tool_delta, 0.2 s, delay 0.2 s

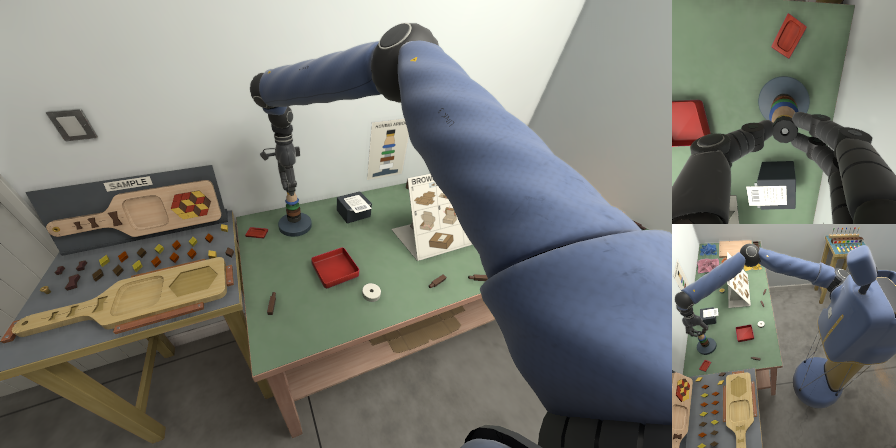R -175 509 848, 0 100 1, -33 -1 94, 21, tips 0 -23 176, 15 20 177, -15 20 177. Base. Head -17 39. Camera 701, 0 63 78, 100 0 0

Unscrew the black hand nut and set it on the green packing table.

R499501503501499474485t500531486i500478491m500477491 B500500500 E500500
